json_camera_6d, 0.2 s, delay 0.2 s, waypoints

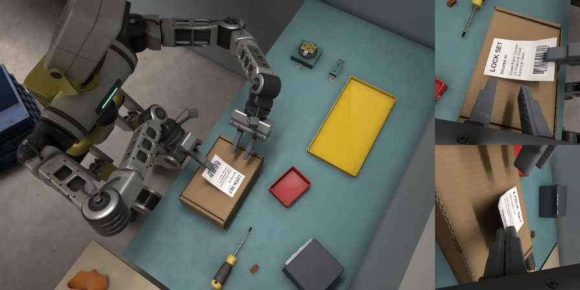R -27 58 1038, 69 62 38, 50 -3 -87, 0. L 65 20 1034, -30 84 45, -87 -44 23, 28. Base. Camera 1099, -3 -41 -91
{"right": {"position": [-0.027, 0.058, 1.038], "rotation": [0.520, -0.788, 0.330, 0.499, -0.034, -0.866], "gripper": 0.000}, "left": {"position": [0.065, 0.020, 1.034], "rotation": [-0.385, 0.322, -0.865, -0.871, -0.436, 0.226], "gripper": 0.028}, "base": [0.000, 0.000, 0.000]}

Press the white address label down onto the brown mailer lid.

{"right": {"position": [-0.033, 0.062, 1.056], "rotation": [0.520, -0.788, 0.330, 0.499, -0.033, -0.866], "gripper": 0.000}, "left": {"position": [0.046, 0.056, 1.038], "rotation": [-0.383, 0.324, -0.865, -0.873, -0.433, 0.225], "gripper": 0.027}, "base": [0.000, 0.000, 0.000]}
